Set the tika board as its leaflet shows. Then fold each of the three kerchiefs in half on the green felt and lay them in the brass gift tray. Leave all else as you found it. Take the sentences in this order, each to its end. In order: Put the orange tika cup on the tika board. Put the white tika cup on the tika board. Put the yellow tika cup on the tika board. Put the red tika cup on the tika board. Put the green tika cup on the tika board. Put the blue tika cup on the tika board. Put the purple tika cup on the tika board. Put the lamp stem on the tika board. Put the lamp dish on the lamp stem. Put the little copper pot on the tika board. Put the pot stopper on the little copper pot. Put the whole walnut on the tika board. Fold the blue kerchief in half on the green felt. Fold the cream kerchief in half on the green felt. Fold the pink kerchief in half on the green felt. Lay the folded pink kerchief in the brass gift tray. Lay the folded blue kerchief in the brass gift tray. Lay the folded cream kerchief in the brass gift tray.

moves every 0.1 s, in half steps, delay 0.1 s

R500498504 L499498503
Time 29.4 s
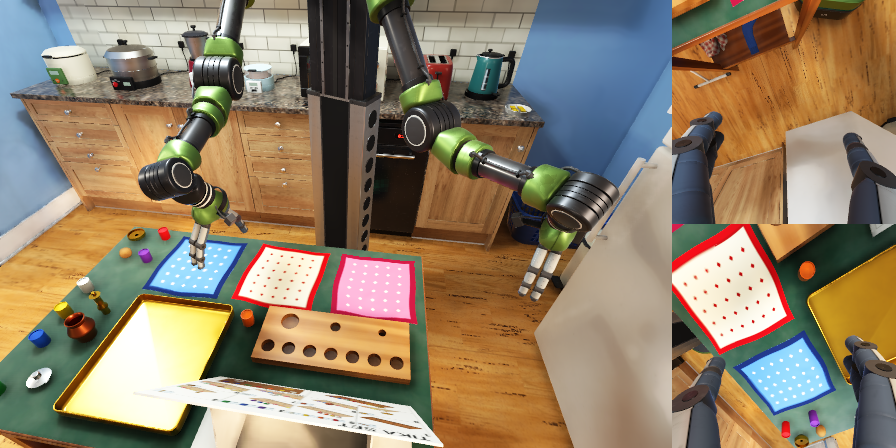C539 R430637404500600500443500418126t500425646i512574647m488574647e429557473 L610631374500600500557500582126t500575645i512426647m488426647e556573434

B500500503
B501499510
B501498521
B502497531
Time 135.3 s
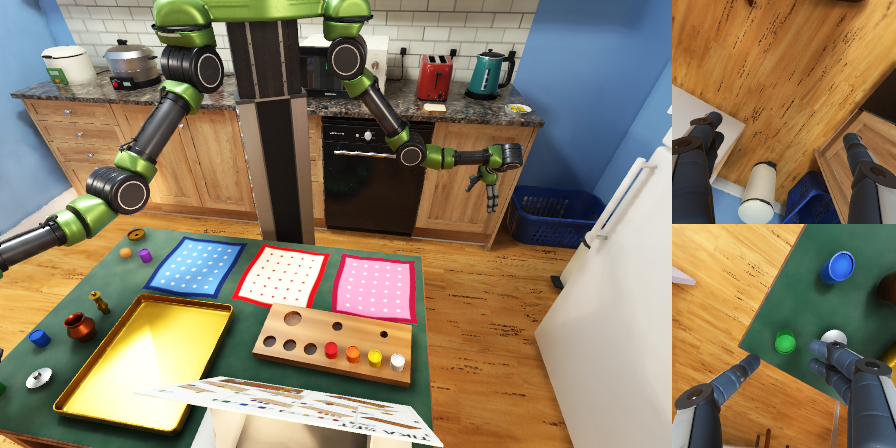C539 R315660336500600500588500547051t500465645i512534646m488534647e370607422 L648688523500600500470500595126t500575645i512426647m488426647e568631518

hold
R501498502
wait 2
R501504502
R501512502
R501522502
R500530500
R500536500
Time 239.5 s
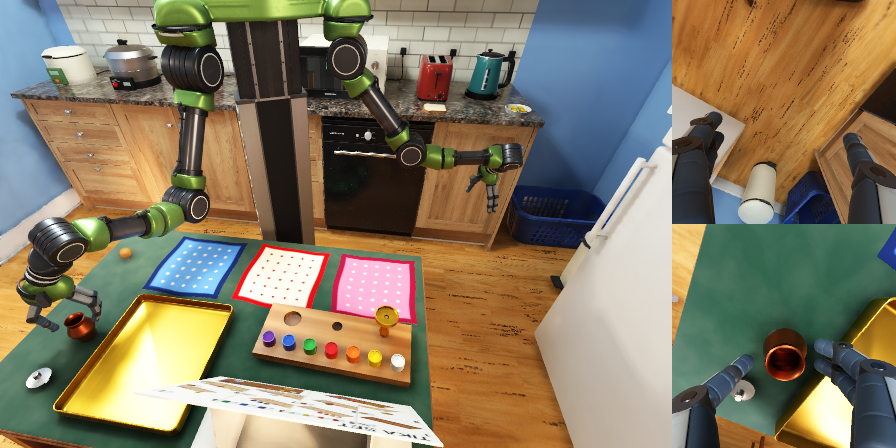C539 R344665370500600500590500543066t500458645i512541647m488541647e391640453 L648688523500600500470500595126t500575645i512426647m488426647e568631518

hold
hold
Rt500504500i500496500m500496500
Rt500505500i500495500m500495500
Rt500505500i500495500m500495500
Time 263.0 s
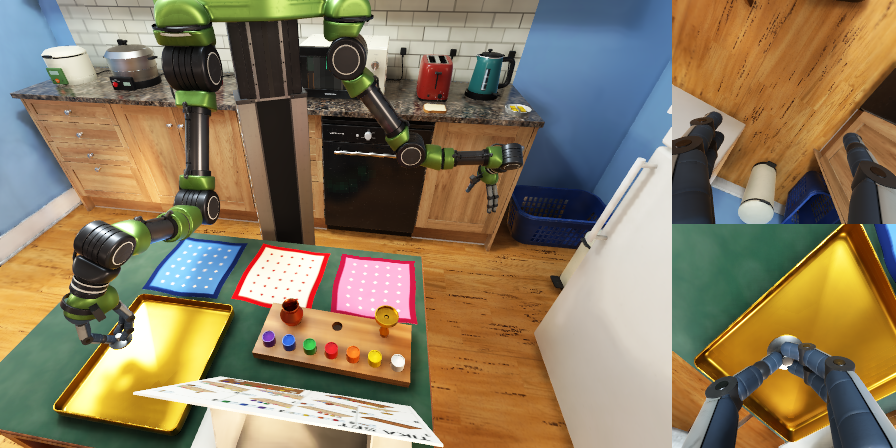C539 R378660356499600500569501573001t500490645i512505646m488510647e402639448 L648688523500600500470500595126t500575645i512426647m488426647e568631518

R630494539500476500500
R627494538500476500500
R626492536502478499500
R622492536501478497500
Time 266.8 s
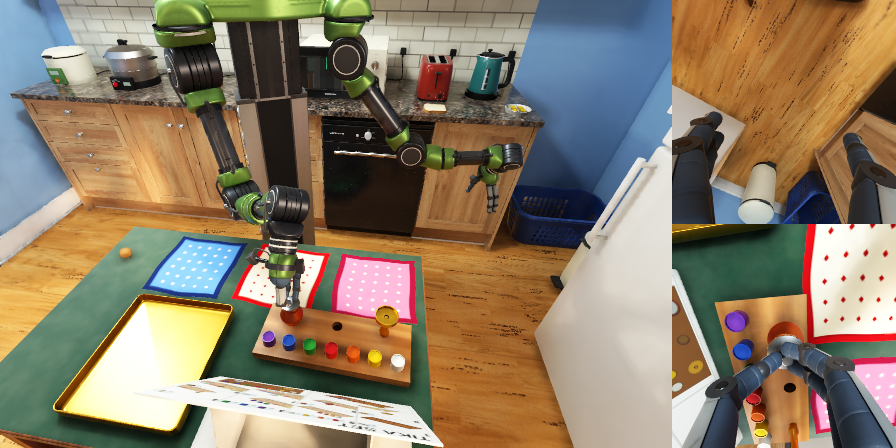C539 R473654375501600500521499598001t500490645i512505646m488510647e432639455 L648689523500600500470500595126t500575645i512426647m488426647e568631518

R498504501
hold
hold
hold
hold
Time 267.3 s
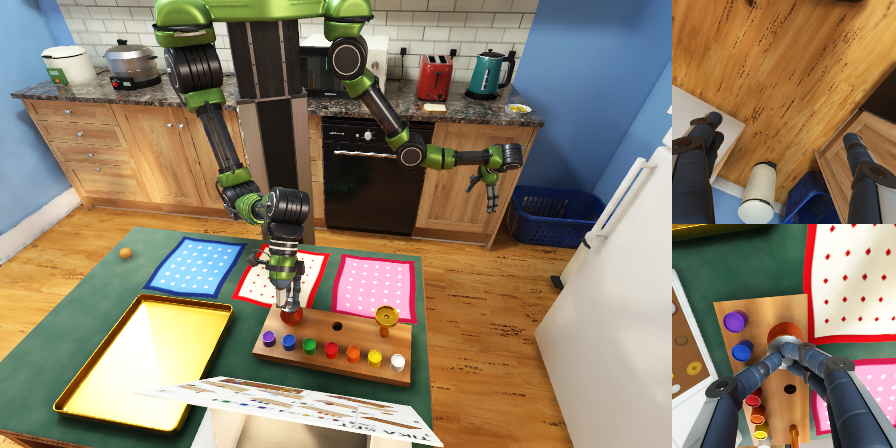C539 R473655375501600500521499598001t500490645i512505646m488510647e432639455 L648689523500600500470500595126t500575645i512426647m488426647e568631518

hold
hold
R496498501
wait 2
R496500501
R498502501
R498504501
R498506501
hold
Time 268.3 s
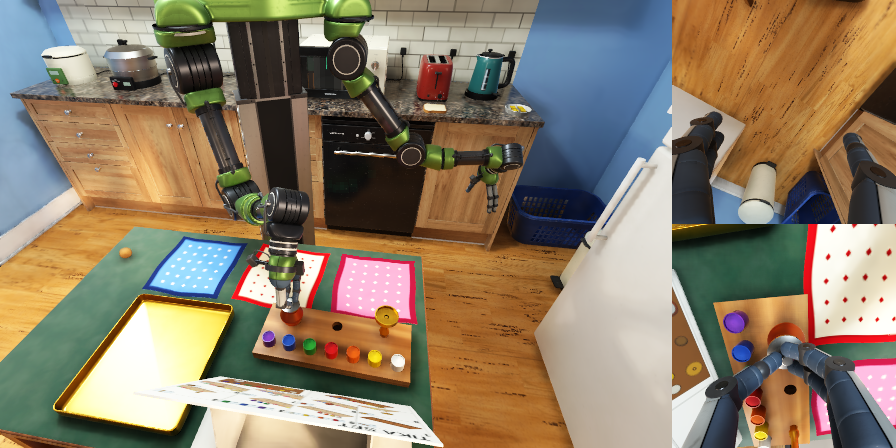C539 R473655375501600500521499598001t500490645i512505646m488510647e432639455 L648689523500600500470500595126t500575645i512426647m488426647e568631518

R496508501
hold
hold
hold
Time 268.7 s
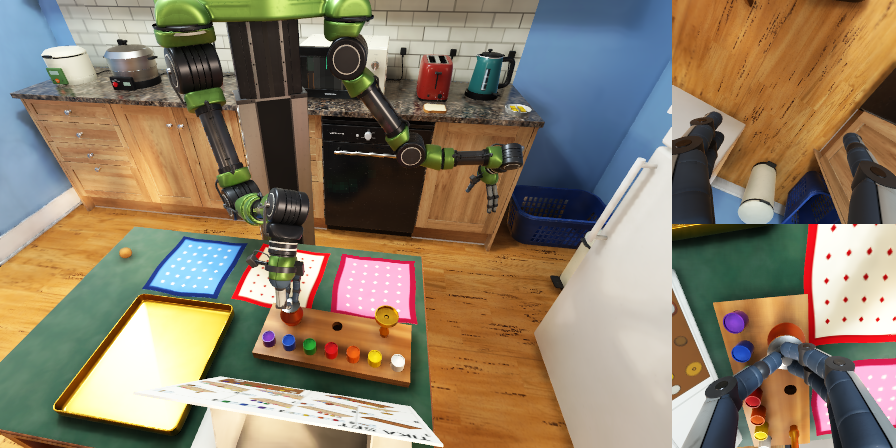C539 R473656375502600500521499598001t500490645i512505646m488510647e431639455 L648689524500600500470500595126t500575645i512426647m488426647e568631518

R499502503
R498498501t500506497i500497499m500494498
Rt500502499i500499499m500498499
Rt500499500i500501500m500501500
Rt500498500i500502500m500502500
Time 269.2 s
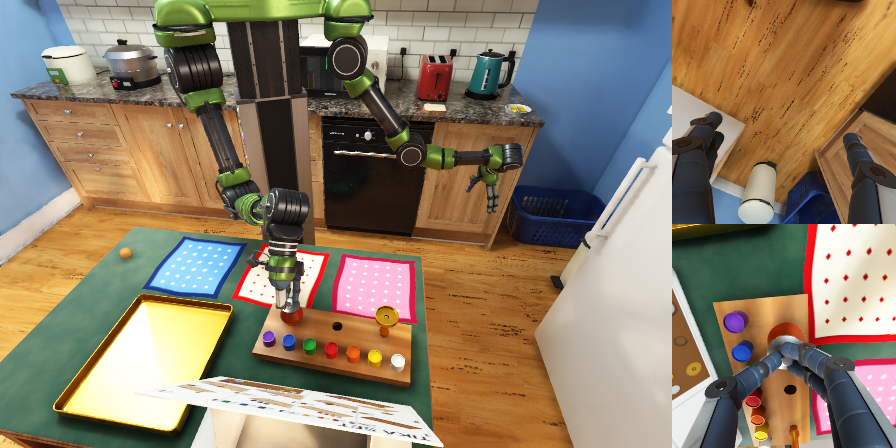C539 R473656375502600501521499598001t500490645i512505646m488510647e431639455 L648689523500600500470500595126t500575645i512426647m488426647e568631518

Rt500497500i500504500m500504500
Rt500496500i500505500m500505500
Rt500488500i500517501m500512500
Rt500489500i500517501
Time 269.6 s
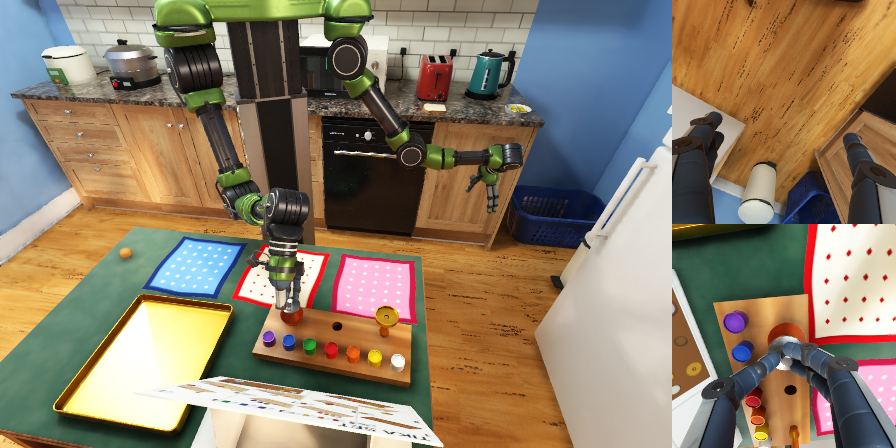C539 R473656375501600500521499598006t500487645i512507645m488513647e432639455 L649689523500600500470500595126t500575645i512426647m488426647e568631518

Ri500512501
Rm500503500
R497496503
R497488503t500499500
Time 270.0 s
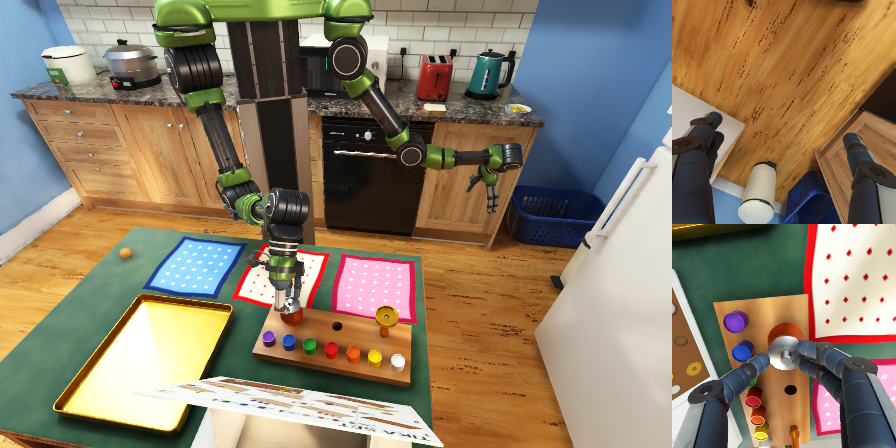C539 R473656375501600500521499598031t500476645i512523647m488524647e432639455 L648689523500600500470500595126t500575645i512426647m488426647e568631518

R497478503
R496470501
R494468502
R494466502499500503500
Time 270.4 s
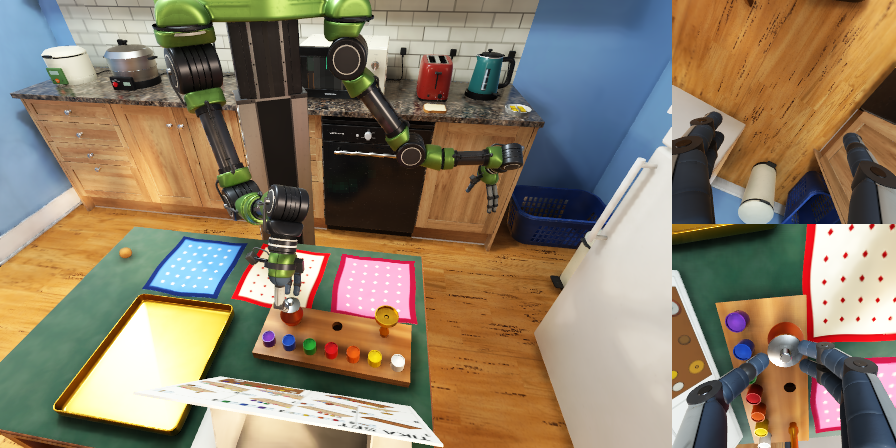C539 R473653375501600500520499598032t500475645i512524647m488524647e432638455 L648689523500600500470500595126t500575645i512426647m488426647e568631518

R495468504
R497476503
R496486501
hold
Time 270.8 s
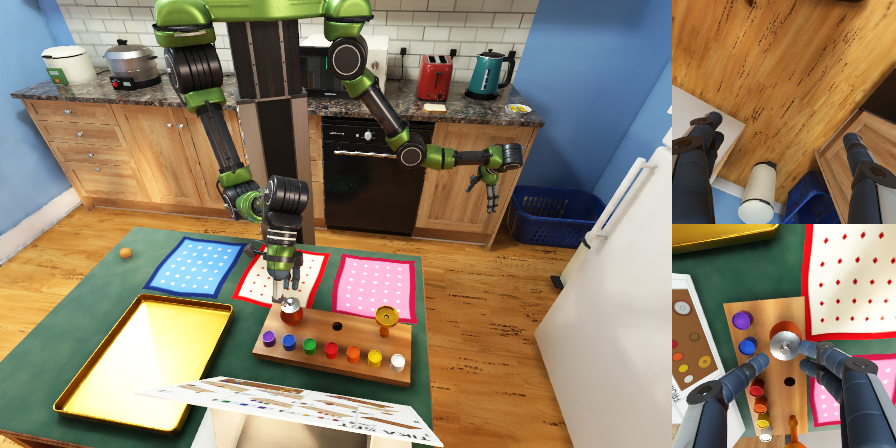C539 R472648375500600500520500598032t500475645i512524647m488524647e433637453 L648689523500600500470500595126t500575645i512426647m488426647e568631518

hold
hold
R484498508500502500500t500496500i500504500m500504500
R469500514500504500500t500489500i500511500m500511500
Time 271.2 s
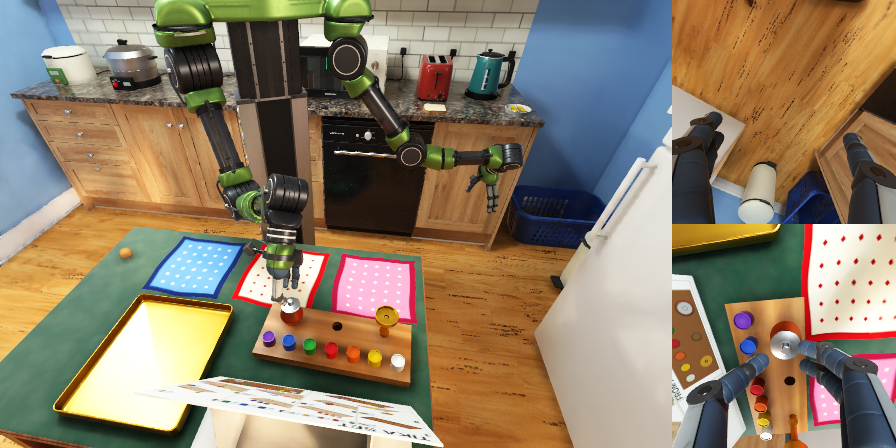C539 R472648375500600500520500598032t500475645i512524647m488524647e433637453 L648689523500600500470500595126t500575645i512426647m488426647e568631518

R443500523500508500500i500511500
R422502531500514500500
R402504541500518500500
R387506546500522500500
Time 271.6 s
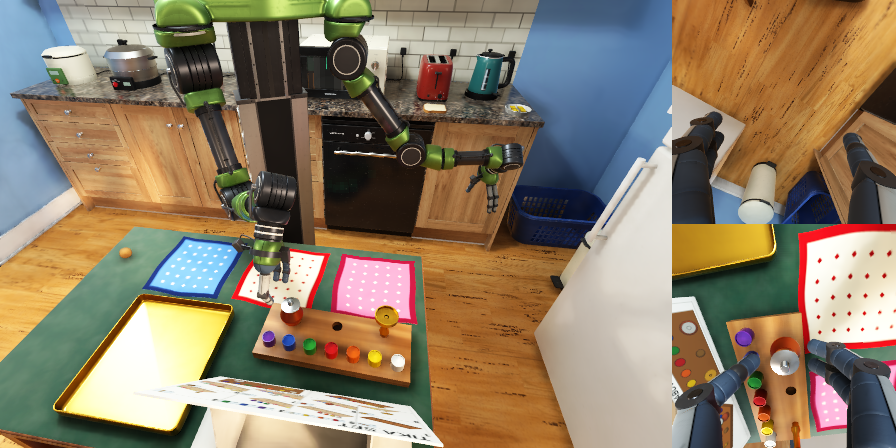C539 R463648379500600500525500597052t500465645i512534647m488534647e430639456 L649689523500600500470500595126t500575645i512426647m488426647e568631518

R378508550500524500500
R374508551502526499500
R371510550500526500500
R369512550501528502500
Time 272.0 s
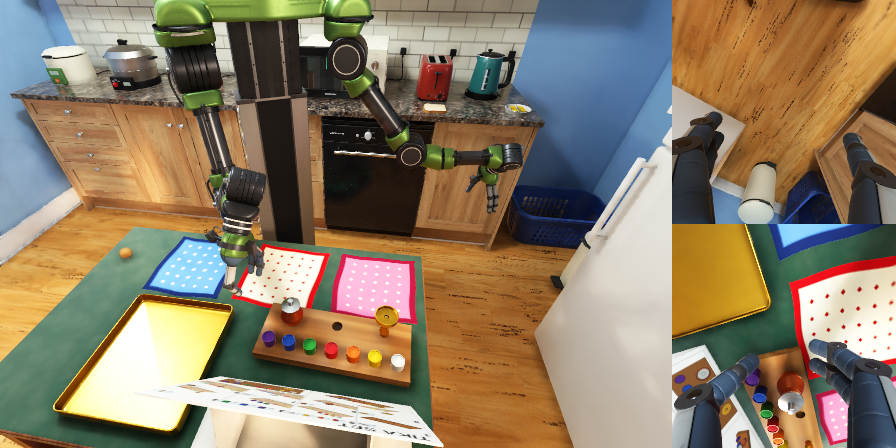C539 R444649386501600500538500592054t500464645i512535647m488535647e421644464 L648689523500600500470500595126t500575645i512426647m488426647e568631518

R368516551501530502500
R365518550501532502500
R367520549500532500500
R367520549500534500500
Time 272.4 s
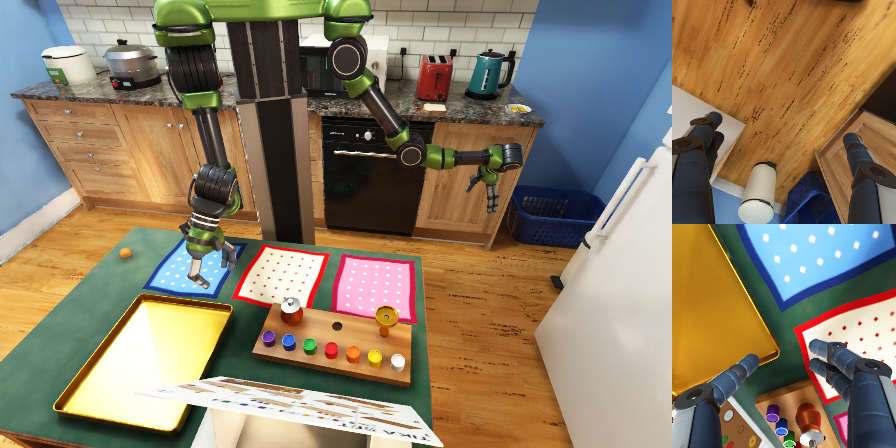C539 R423652394500600500553500585054t500464645i512535647m488535647e413648473 L648689523500600500470500595126t500575645i512426647m488426647e568631518

R369520550501534502500
R371520550501534502500
R376520550501534502500
R380520551501534502500
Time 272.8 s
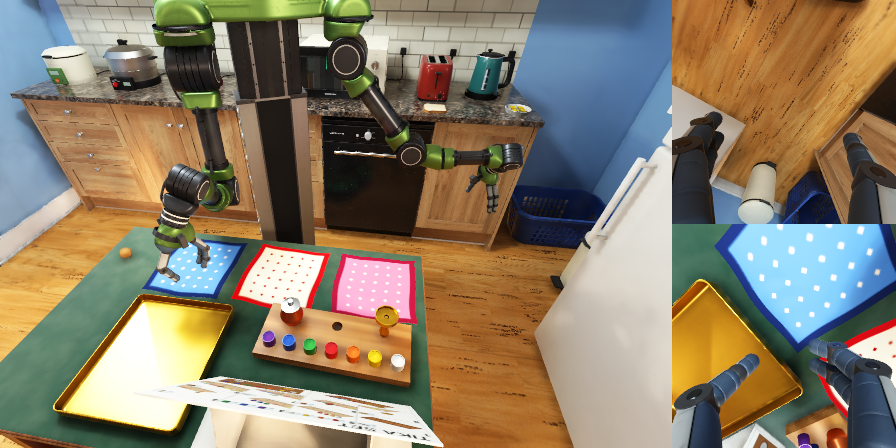C539 R403655402501600500568500574054t500464645i512535647m488535647e408649483 L648689523500600500470500595126t500575645i512426647m488426647e568631518

R386518551500534500500
R391516551500534500500
R395514552501534502500
R397512551501532502500
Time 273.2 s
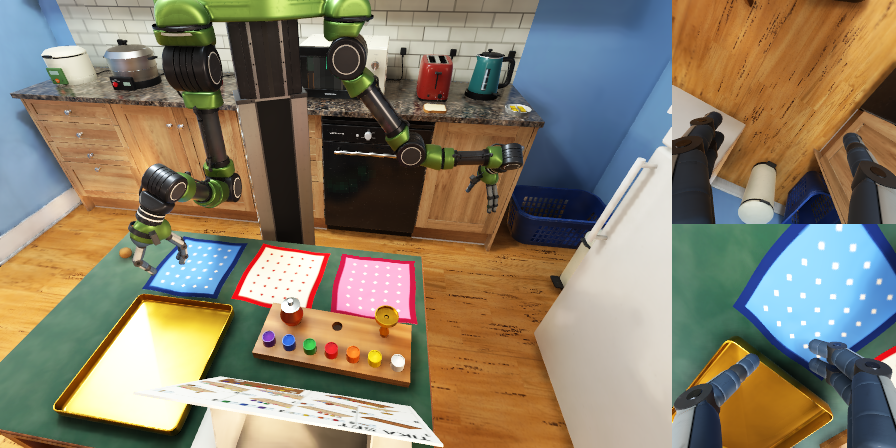C539 R385658409501600500580499560054t500464645i512535647m488535647e406650491 L648689523500600500470500595126t500575645i512426647m488426647e568631518

R400512552501532502500
R402512553501532502500
R405512554501534502500
R409512555501534502500
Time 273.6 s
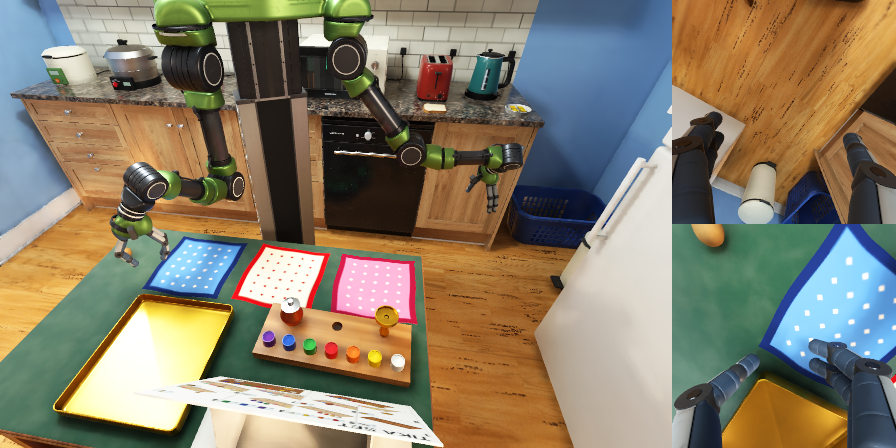C539 R369660417500600500590500544054t500464645i512535647m488535647e407650494 L648689523500600500470500595126t500575645i512426647m488426647e568630518

R411512554500534500500
R414512555500532500500
R416512557500532500500
R418510556501532502500
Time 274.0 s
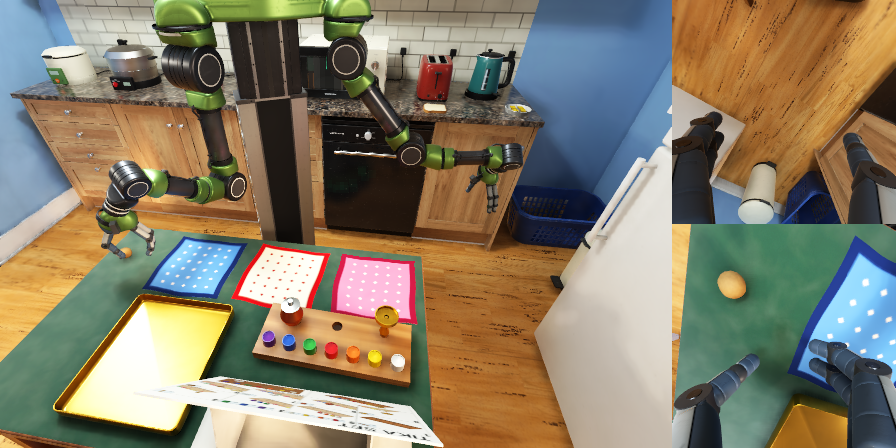C539 R355662426501600499596499527054t500464645i512535647m488535647e408650495 L648689523500600500470500595126t500575645i512426647m488426647e568630518

R421508557501532502500
R425508556501532502500
R434508552501530502500
R445506546500526500500
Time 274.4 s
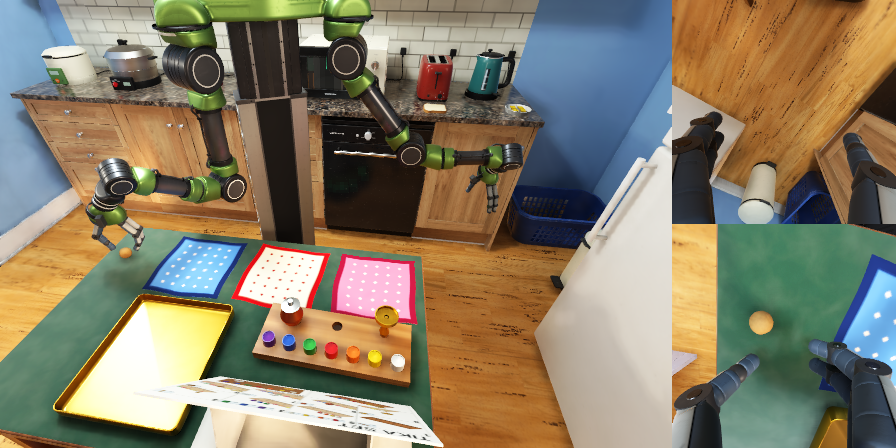C539 R343663435500600499600500510054t500464645i512535647m488535647e409650494 L648689523500600500470500595126t500575645i512426647m488426647e568630518

R456504538500522500500
R470504528500516500500
R481502518
hold
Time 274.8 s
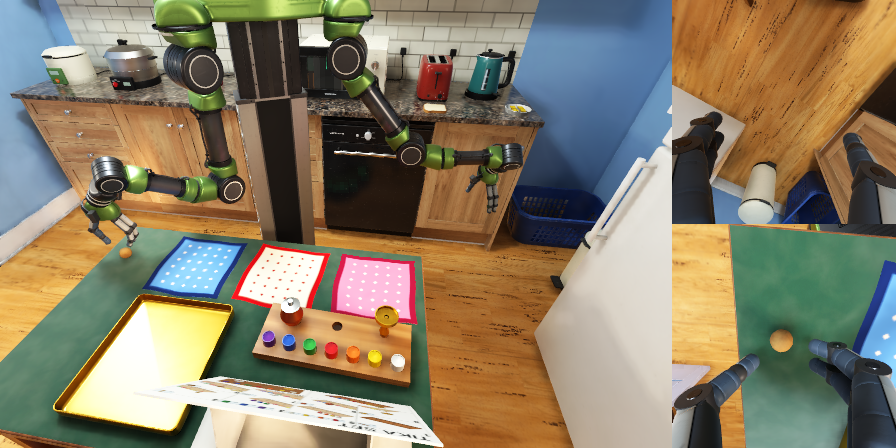C539 R337664440500600499600500499054t500464645i512535647m488535647e408650493 L648689523500600500470500595126t500575645i512426647m488426647e568630518

hold
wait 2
R496506501
R494514502
R494522502
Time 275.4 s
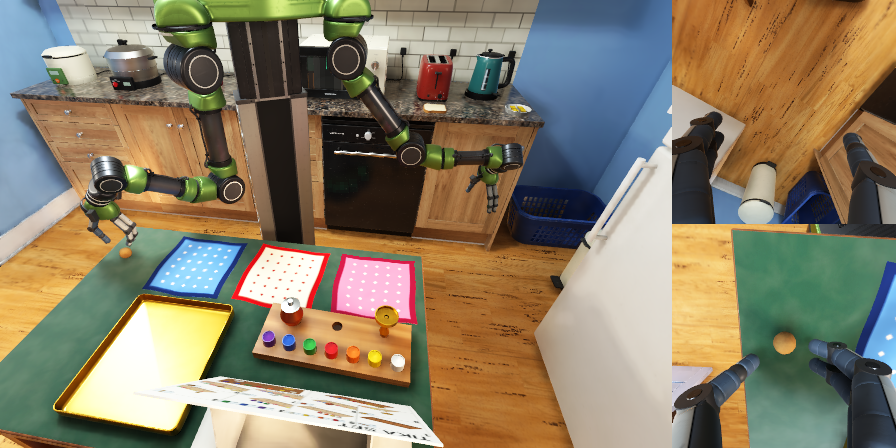C539 R336664441500600499600500497054t500464645i512535647m488535647e408650493 L648689523500600500470500595126t500575645i512426647m488426647e568630518

R492530503
R495534504
R495538504
R497536503
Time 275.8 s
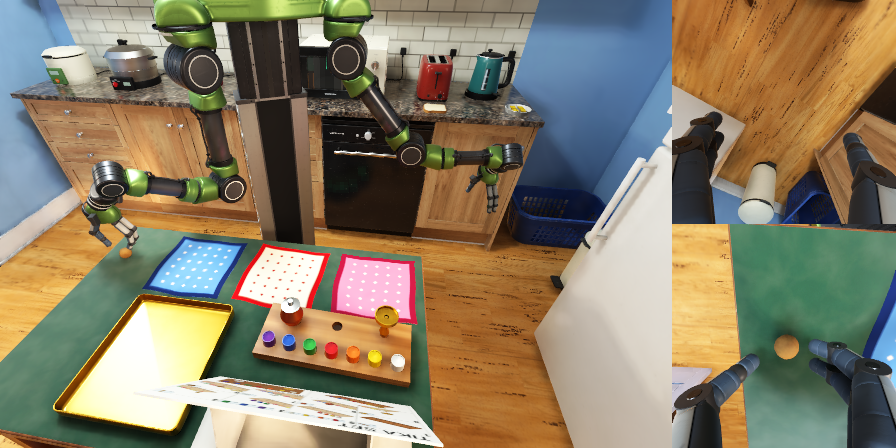C539 R335668441500600500600500497054t500464645i512535647m488535647e409650494 L648689523500600500470500595126t500575645i512426647m488426647e568630518

R496534501
R498530501
R498524501
R498518501
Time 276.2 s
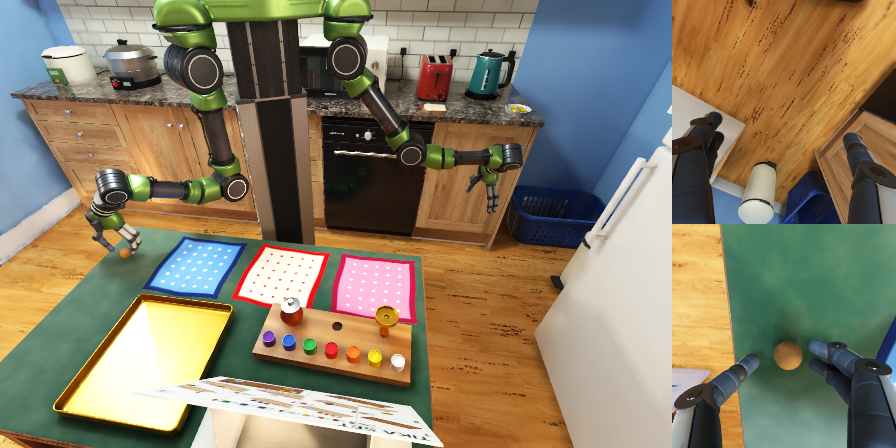C539 R335673441500600499600500497054t500464645i512535647m488535647e411650496 L648689523500600500470500595126t500575645i512426647m488426647e568630518

R498512501
hold
hold
hold
